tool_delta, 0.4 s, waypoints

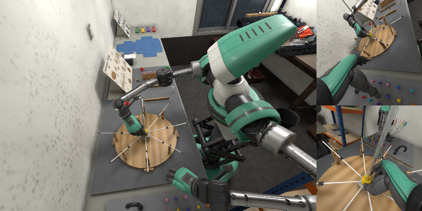R -98 730 487, 39 91 17, 41 0 -91, 13, tips 15 28 124, 16 68 125, 7 43 72, -10 40 65, -21 39 58. L 91 650 181, 0 100 -1, 68 -1 -73, 96, tips 15 12 123, 21 -106 124, 4 -106 125, -12 -107 122, -28 -104 102. Base. Camera 826, -1 73 69, 100 2 0

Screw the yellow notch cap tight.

R499499500484500534487t501513496i502487496m500500495r500500496l501501496 L500500500501499499500 B500500500
